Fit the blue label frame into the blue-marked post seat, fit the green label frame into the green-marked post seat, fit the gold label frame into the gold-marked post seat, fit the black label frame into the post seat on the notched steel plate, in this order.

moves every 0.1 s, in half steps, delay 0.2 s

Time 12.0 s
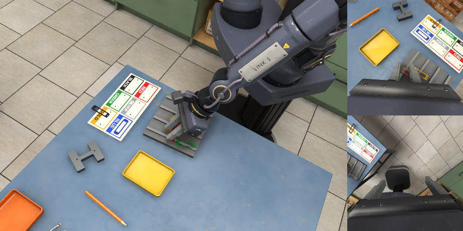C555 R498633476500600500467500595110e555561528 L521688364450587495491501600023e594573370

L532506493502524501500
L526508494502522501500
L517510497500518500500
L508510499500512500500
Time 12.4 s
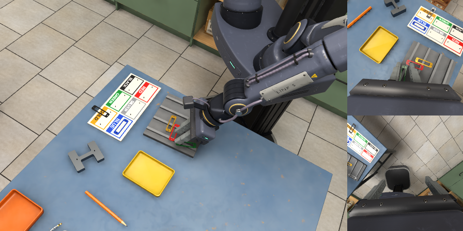C555 R498632476500600500467500595110e555561528 L527689362450586503506500600023e609581358

hold
L502500501
L502498501
hold
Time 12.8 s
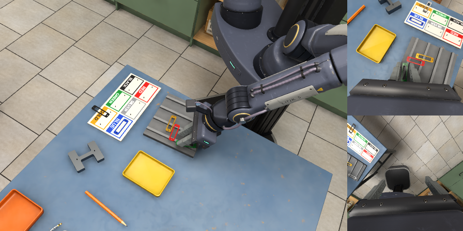C555 R498633476500600500467500595110e555561528 L528691362450587506511500599023e611583355

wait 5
L500498503
L499500504
hold
hold
hold
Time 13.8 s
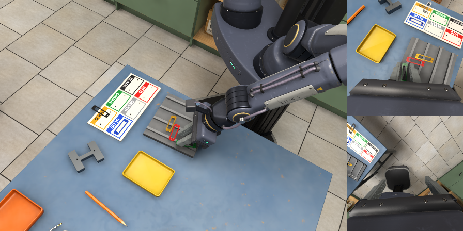C555 R498633476500600500467500595110e555561528 L527691362450587506511500599023e610583355

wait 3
L502508501
L503520502
L502524501
L502518501
L502508501
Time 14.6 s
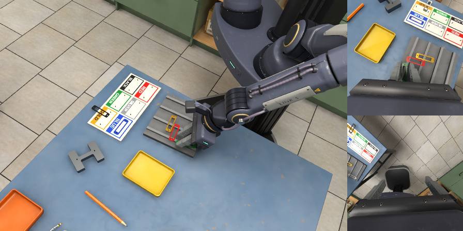C555 R498633476500600500467500595110e555561528 L527694362450587506511500599023e608584354

hold
hold
hold
L502498501500500500490
